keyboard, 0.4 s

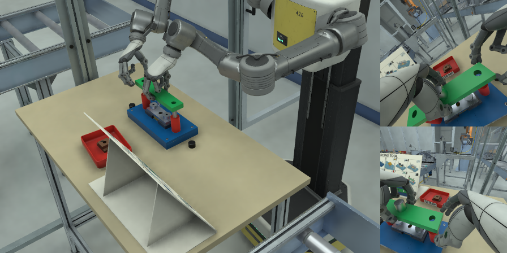R -238 840 1459, 32 85 -42, -80 0 -60, 58, tips 13 14 134, 26 87 136, 7 88 135, -11 44 71. L -160 842 1355, 0 100 2, 79 -2 61, 41, tips 14 -21 134, 26 -78 135, 8 -78 135, -11 -47 60. Base. Camera 986, -3 59 81, 100 5 0

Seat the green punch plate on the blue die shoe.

R> d6 s9 L> a1 f1 x15
